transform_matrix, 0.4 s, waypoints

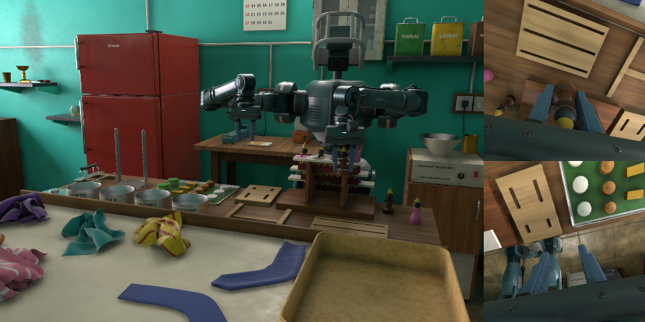R 344 -293 211, 0 0 -100, -1 -100 0, 42. L 587 102 185, 1 0 -100, 10 -100 0, 34. Base. Camera 1822 228 475, -92 -33 -22, -34 94 1
right matrix: 1.000 -0.006 0.002 0.344 -0.006 -1.000 0.003 -0.293 0.002 -0.003 -1.000 0.211; gripper: 0.042
left matrix: 0.995 0.097 0.009 0.587 0.097 -0.995 0.004 0.102 0.009 -0.003 -1.000 0.185; gripper: 0.034
base: 0.000 0.000 0.000

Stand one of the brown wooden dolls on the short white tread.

right matrix: 1.000 -0.006 0.002 0.344 -0.006 -1.000 0.003 -0.292 0.002 -0.003 -1.000 0.212
left matrix: 0.988 0.153 0.005 0.505 0.153 -0.988 -0.002 0.073 0.005 0.003 -1.000 0.226; gripper: 0.000
